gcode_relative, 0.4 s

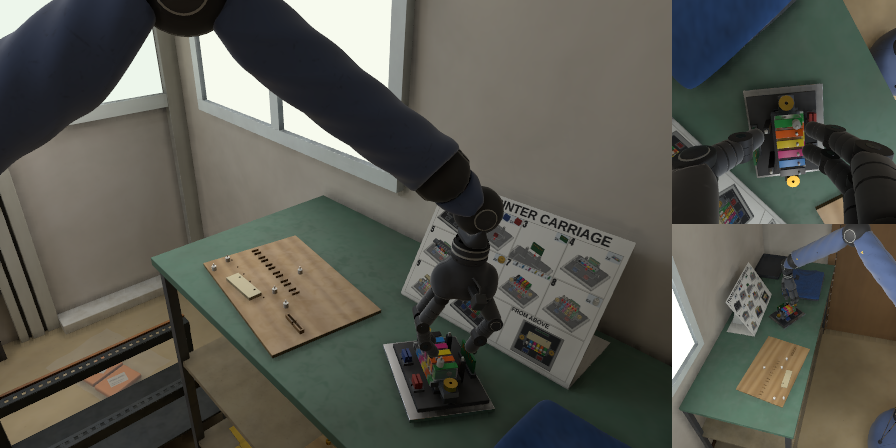R -156 -1065 119, 1 6 -100, 45 89 6, 49, tips 0 -37 177, 15 36 178, -15 35 178. Base. Camera -692 -567 736, 79 -39 -47, -45 -89 -1

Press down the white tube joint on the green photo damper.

G91 G1 X-3.7 Y-13.1 Z-4.7 A-2.5 B0.6 C0.0 S49.6
